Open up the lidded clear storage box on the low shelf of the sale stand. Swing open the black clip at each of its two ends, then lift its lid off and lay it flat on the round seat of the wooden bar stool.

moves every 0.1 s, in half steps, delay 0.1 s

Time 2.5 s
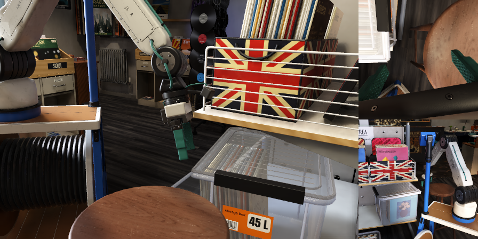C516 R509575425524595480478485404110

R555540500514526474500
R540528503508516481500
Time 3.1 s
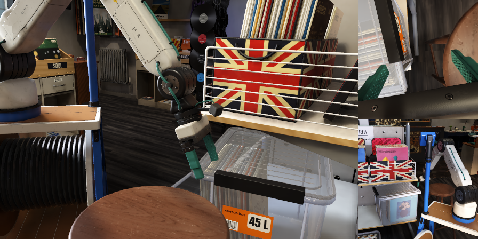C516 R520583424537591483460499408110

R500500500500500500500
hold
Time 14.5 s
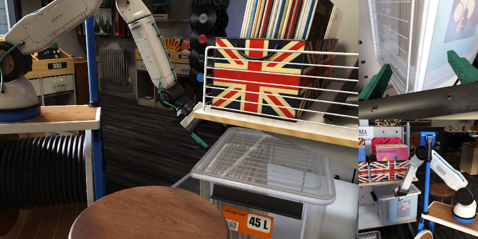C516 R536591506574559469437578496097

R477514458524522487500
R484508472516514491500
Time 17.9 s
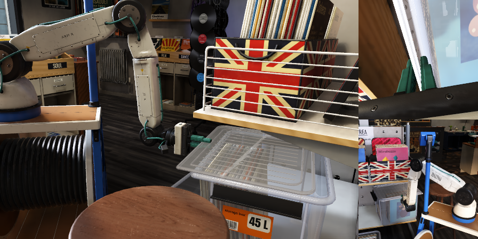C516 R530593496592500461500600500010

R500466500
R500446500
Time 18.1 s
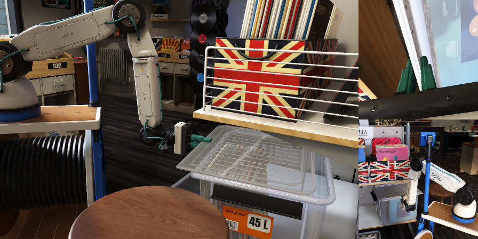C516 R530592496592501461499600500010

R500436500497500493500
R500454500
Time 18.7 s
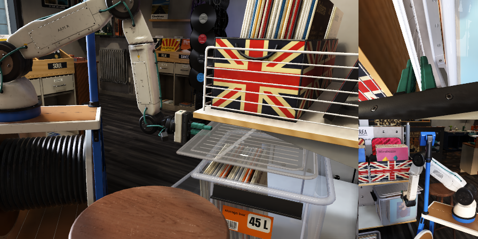C516 R530581496592501461499600500010

R477498456
R462500434498504498500
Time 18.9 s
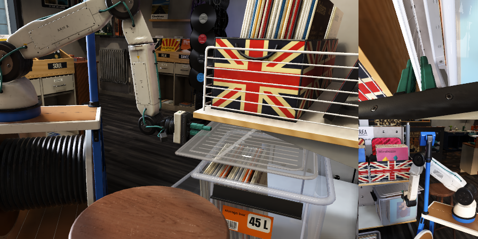C516 R528581492592500460500600500010

R453500419498506498500
R446500412499506496500
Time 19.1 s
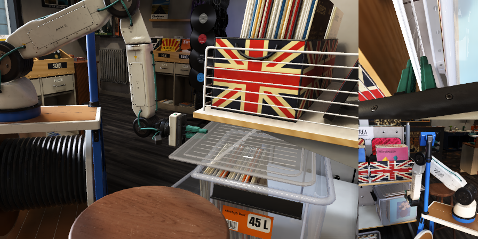C516 R524582485591500459500600500010

R442500411499506496500
R442500413498508498500
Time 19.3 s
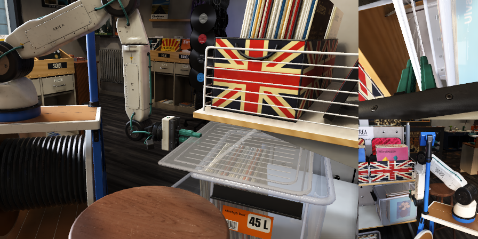C516 R517582475591500458500600500010

R442502415
R437500416498506498500
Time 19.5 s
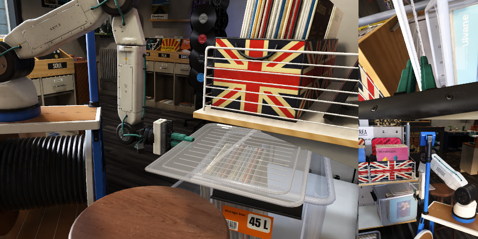C516 R511582465590500456500600500010

R435500415498508498500
R437500418
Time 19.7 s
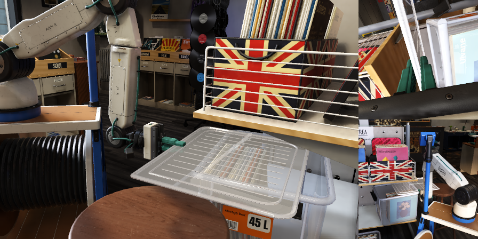C516 R504582456589500454500600500010

R434502419498506498500
R430500420498508498500
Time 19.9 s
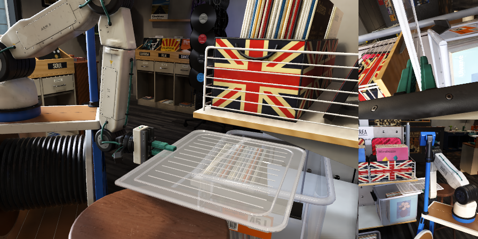C516 R497583447589500454500600500010

R430500422499506496500
R428500422499506496500
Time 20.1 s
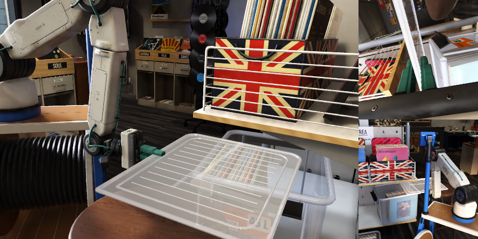C516 R489583438587500451500600500010

R427500424498508498500
R426500428498508498500
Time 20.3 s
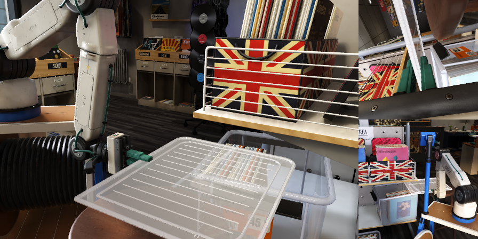C516 R480583429587500450500600500010

R424500429498506498500
R422500429498506498500
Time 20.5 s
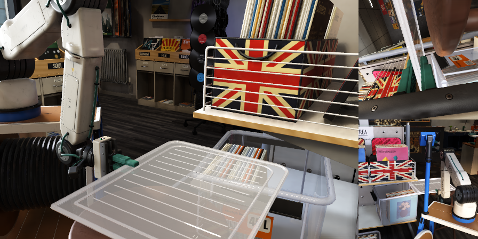C516 R472584422586500448500600500010

R420500430498506498500
R425500435499506496500
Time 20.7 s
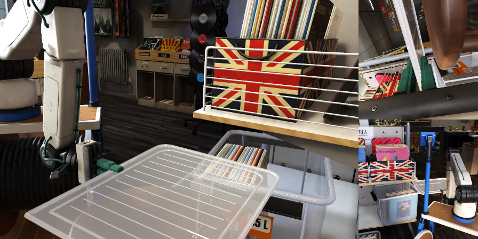C516 R463584414585500447500600500010

R431500443499506496500
R450500458498506498500
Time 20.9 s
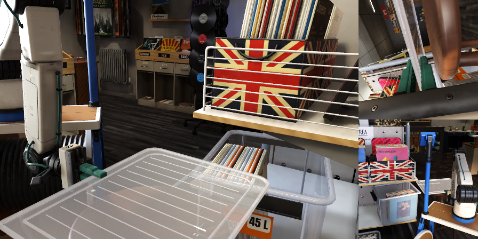C516 R455584407584500446500600500010

R467498472
R486498489
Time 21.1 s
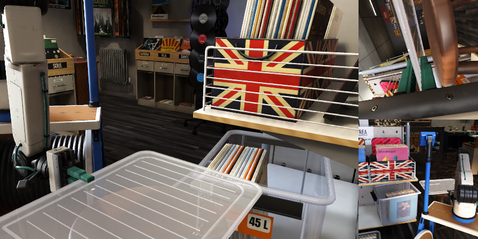C516 R450584403583501445500600501010

R495498497
hold
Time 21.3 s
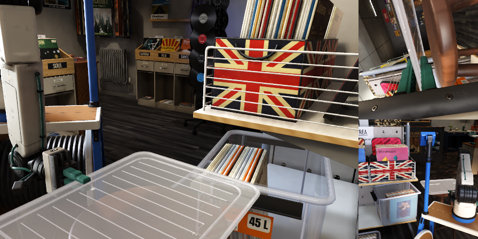C516 R449584402583500444500600501010

hold
hold
hold
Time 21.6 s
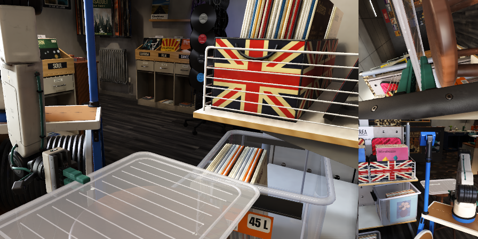C516 R449584402583501444500600501010

R502496500
hold
hold
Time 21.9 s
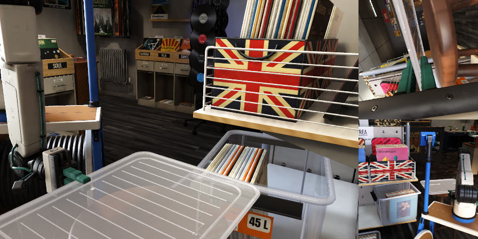C516 R449584402583501444500600501010

hold
R500512500497500497500
R500528500
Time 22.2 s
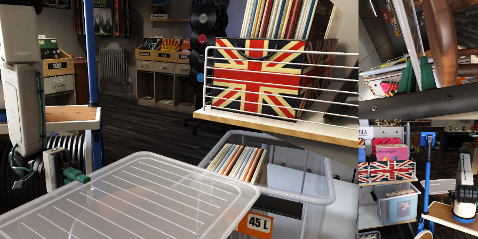C516 R449584402583501444500600501010

R500532500
R500528500
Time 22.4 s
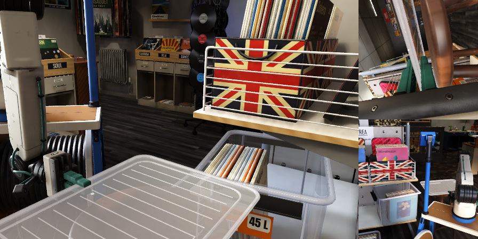C516 R449587402583500444500600500010

R500522500
R500514500
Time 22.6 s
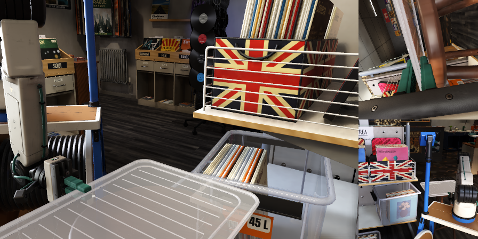C516 R449591402583500444500600500010

R500506500
hold
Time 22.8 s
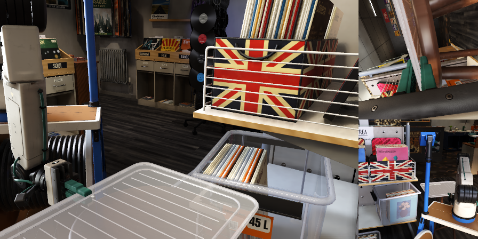C516 R449593402583500444500600500010

hold
R500498500500500500540
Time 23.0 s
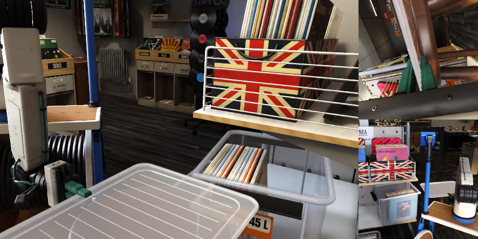C516 R449593402583500444500600500010

R500498500500500500540
R500500500500500500540
